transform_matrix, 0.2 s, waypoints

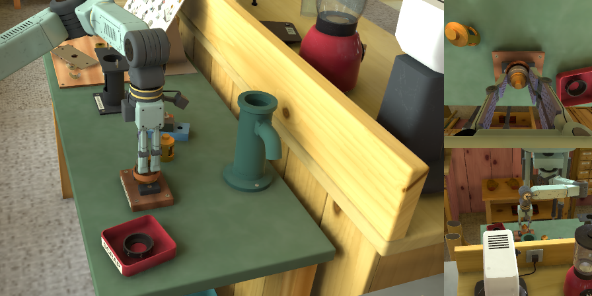R 638 -179 90, 0 0 -100, 9 -100 0, 41. Camera 495 -1085 718, 27 79 -54, 96 -27 8
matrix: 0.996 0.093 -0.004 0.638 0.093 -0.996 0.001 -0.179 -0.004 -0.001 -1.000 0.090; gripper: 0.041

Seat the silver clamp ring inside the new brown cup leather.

matrix: 0.996 0.093 0.004 0.638 0.093 -0.996 -0.003 -0.179 0.003 0.003 -1.000 0.082; gripper: 0.054
